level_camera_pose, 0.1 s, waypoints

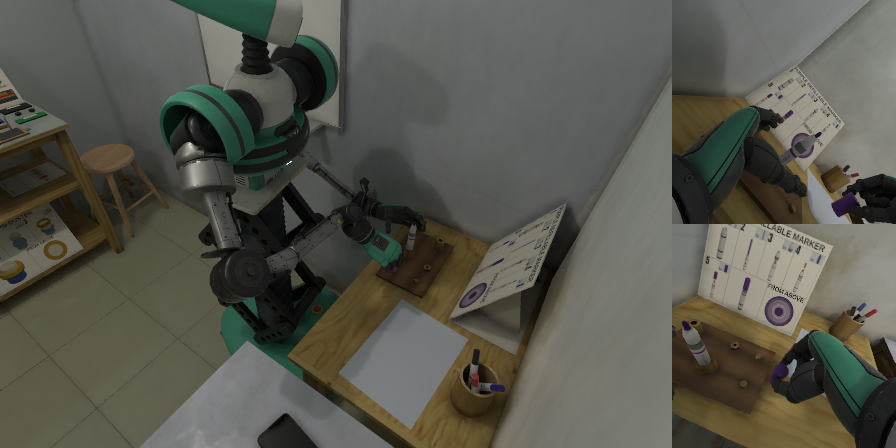R 170 796 749, 23 94 26, 83 -4 -56, 9, tips 15 28 124, 16 61 125, 6 45 63, -10 43 56, -22 42 51. L 234 817 921, 21 -3 -98, -97 10 -21, 96, tips 15 12 123, 21 -106 124, 4 -106 125, -13 -107 121, -28 -105 102. Base. Camera 916, 1 66 75, 100 -1 0
R542699437523594526583496444009t500500500i500500500m500500500r500500500l500500500 L559704480521497402403510479096t500500500i500500500m500500500r500500500l500500500 B500500500

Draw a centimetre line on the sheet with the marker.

R538692426521594526585496447000t502521493i504481492 L559704475521497402403509479096i500501500l500501501
